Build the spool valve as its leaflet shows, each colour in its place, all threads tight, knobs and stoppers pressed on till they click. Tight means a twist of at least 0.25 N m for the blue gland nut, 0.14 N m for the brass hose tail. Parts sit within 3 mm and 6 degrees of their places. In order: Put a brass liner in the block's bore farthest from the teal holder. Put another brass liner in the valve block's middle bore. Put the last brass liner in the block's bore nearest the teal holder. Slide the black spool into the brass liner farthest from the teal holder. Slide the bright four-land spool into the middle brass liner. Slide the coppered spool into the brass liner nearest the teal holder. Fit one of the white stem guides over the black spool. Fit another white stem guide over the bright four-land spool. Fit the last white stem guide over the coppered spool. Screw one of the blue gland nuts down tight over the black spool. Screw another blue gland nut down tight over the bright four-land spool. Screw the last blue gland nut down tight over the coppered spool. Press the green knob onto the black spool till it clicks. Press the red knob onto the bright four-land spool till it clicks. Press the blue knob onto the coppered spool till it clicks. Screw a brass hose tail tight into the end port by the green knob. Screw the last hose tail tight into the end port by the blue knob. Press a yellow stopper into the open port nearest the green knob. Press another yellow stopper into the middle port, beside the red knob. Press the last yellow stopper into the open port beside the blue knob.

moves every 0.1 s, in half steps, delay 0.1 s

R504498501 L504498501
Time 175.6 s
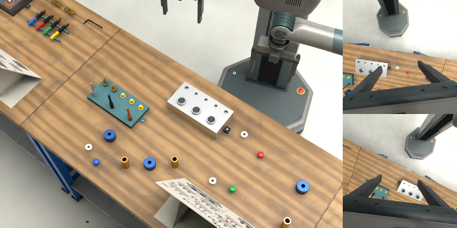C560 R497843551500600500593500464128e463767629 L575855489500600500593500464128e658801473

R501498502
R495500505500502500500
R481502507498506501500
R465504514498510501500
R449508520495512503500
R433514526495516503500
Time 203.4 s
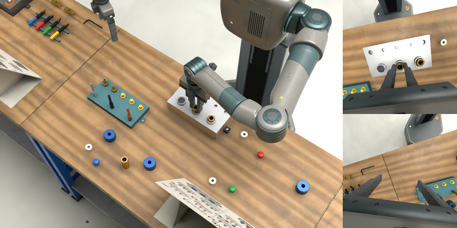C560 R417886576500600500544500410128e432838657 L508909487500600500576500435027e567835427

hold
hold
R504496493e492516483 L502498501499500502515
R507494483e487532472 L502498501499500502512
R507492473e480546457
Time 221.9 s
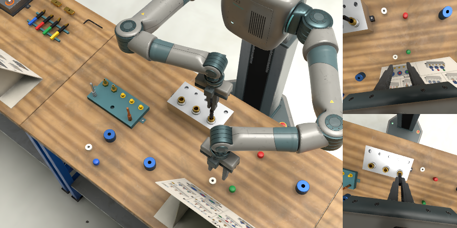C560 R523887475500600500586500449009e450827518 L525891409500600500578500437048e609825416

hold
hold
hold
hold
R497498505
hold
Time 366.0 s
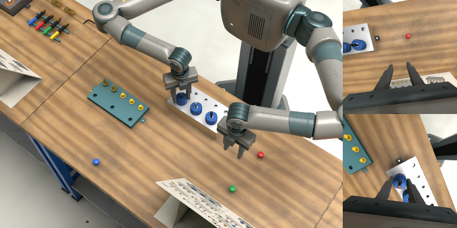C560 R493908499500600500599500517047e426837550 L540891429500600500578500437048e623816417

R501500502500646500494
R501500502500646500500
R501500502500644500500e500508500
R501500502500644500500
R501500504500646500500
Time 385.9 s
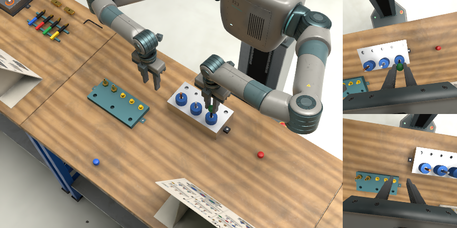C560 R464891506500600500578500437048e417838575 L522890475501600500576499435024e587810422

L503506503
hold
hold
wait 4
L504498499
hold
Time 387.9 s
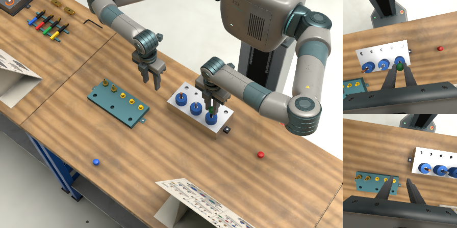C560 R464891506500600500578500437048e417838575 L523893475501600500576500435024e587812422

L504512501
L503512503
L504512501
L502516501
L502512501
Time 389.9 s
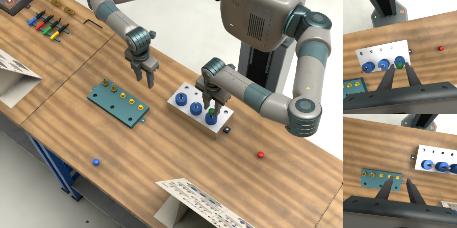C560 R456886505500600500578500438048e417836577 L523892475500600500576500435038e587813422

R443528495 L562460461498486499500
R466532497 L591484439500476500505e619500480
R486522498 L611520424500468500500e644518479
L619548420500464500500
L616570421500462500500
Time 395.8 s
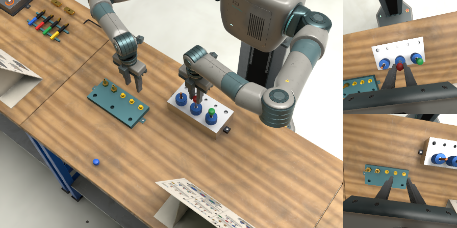C560 R446891504500600500578500438048e416839582 L507892487500600500576500435024e568811429

hold
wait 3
L504498499
L506498500
hold
hold
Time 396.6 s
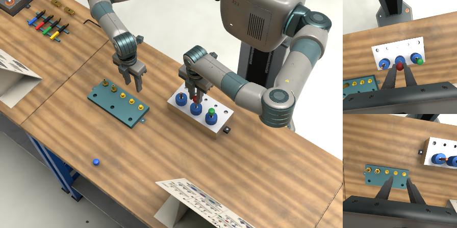C560 R446891504500600500578500437048e416839582 L508892487500600500576500435024e568811429

hold
L504500501
L504504499
L504508499
L502510499
L502510499
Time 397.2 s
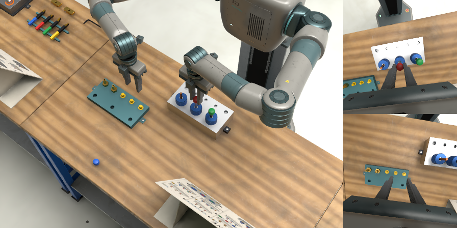C560 R446891504500600500578500437048e416839582 L508893487500600500576500435024e569812429

L502510501
L502512501
L504512501
L504512501
L504512501
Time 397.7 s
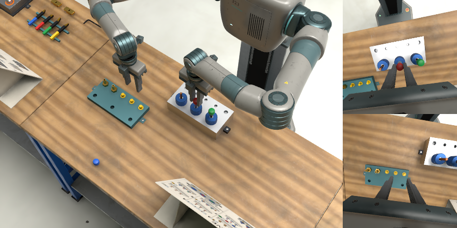C560 R446891504500600500578500437048e416839582 L508895487500600500576500435024e568813429

L504512501
L504512501
L504514499
hold
L502498499500500500500
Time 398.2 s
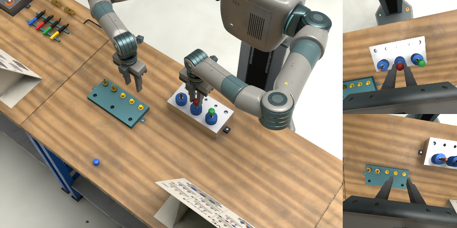C560 R446891504500600500578500437048e416839582 L508896487499600500576500435024e568815429

hold
hold
hold
L504500501
hold
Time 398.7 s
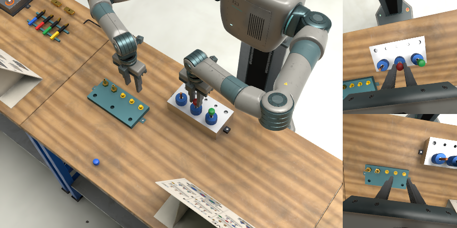C560 R446891504500600500578500437048e416839582 L508896487500600500576500435024e568815429

R501494498 L504498501500500500515
R493480486 L504498499500500500514
R483468464498504501500 L504494499
R463468430495510505500 L504476501
R444480398492516508500 L504458499
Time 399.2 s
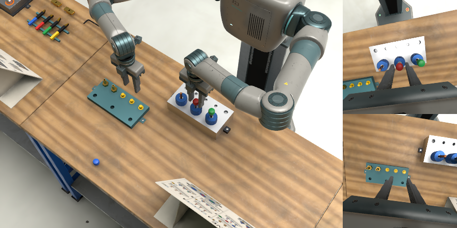C560 R444888501500600499577500437048e416838580 L508896487500600500576500435038e568815429

R431504378491520510500 L512442493
R425526368489522511503 L526438482
R425548368488522513500 L553440463501500498505
R427562371488524515496 L578446442501498498506e597474470
R428570373488524515500 L601460425e626484463
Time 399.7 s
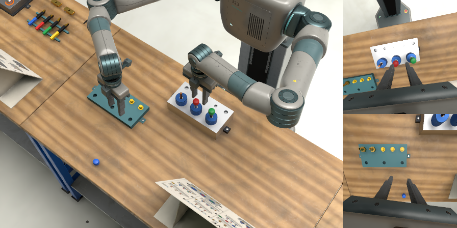C560 R429892475493600494567500426051e420838564 L513885483500600500576500435044e574808427

R428574373488524515500 L611476416500498500504e645496462
R428574375488524515500 L616498413500498500500
R429574378488522515500 L614516415
R434572389490520516500 L604532422499498498500
R444566406492514514500 L590542435499498498500
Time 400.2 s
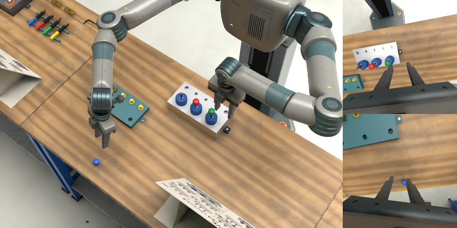C560 R413907449483598489553500415047e430844543 L535883464499600500577501436048e604808419

R461556438 L562544454e574538493
R478544467497504505500 L538538475e542526497
R489528489 L517524490
hold
hold
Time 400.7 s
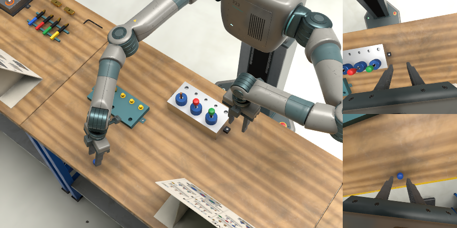C560 R407918438478597488549501413047e440848529 L546891456500600500577500437048e620815417

R501500502498500501500
hold
R501498502
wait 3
L499498504
L497498505
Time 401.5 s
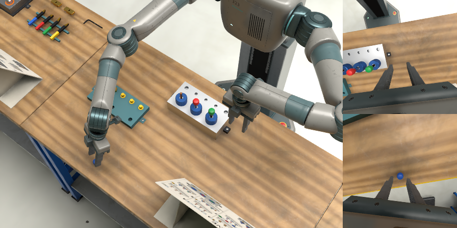C560 R406918438477597487549500413047e440849530 L546891456500600500577500437048e621816417

hold
hold
R501498504
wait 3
R501512502
R501528504
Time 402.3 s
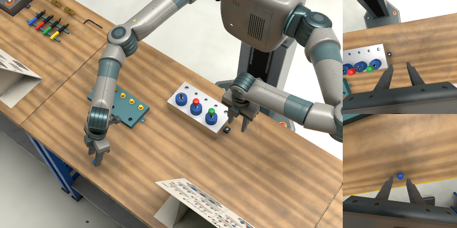C560 R406918438477597487549500413047e440849530 L545891456500600500577500437048e620816417

R501540504
R501540504
R499528502
R501514502500500500460
R501506502500500500460
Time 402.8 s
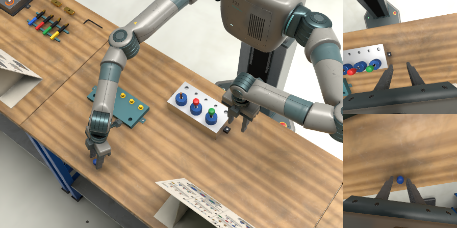C560 R406925438477597487549500413047e441852530 L545891456500600500577500437048e620816417

R501502504500500500460
R501500504500500500490
R501500504500500500490
R501500504500500500490
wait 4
R504488507
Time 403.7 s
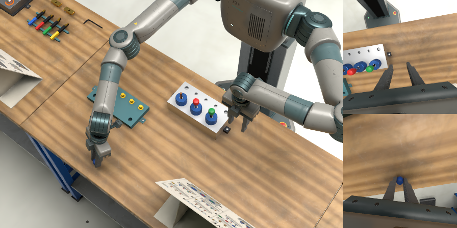C560 R406926438477597487549500413024e441853529 L546891456500600500577500437048e620816417

R513474512
R535456526500494500500
R559446543500484500500
R583442561500472500500
R600440574501460498500
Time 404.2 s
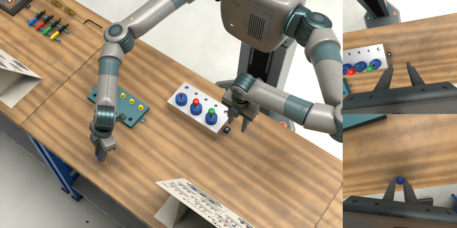C560 R413919442477596486553500415024e436850535 L545891456500600500577500437048e620816417

R610440583501450496500
R617440587503446497500
R621440588502444499500
R623442589502444499500
R623446589502444499500
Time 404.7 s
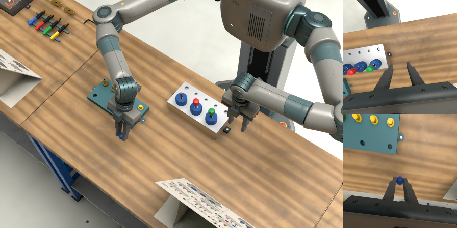C560 R436907459483596478580500440024e425846554 L545891457500600500577500437048e620816417

R625452589503444497500
R625454589503444497500
R625456589502444499500
R627456590502444499500
R627458590502442499500
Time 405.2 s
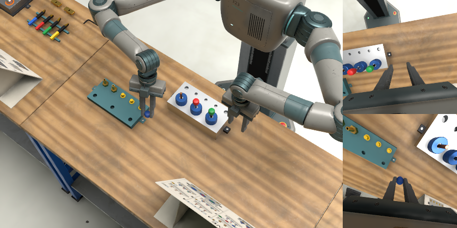C560 R462897477493596474597501476024e420842564 L545891457500600500577500437048e620816417

R625460589502444499500
R624462587502448499500
R609470579501460498500
R590480565501472498500
R561496543
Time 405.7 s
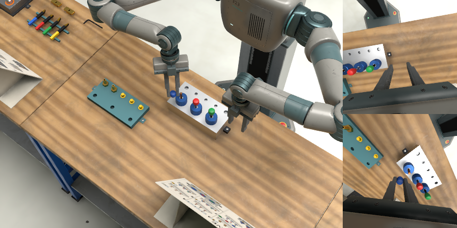C560 R487890494502596473599501511024e420838564 L545891457500600500577500437048e620816417

R537510524
R518514511502498499500
R507510506
hold
hold
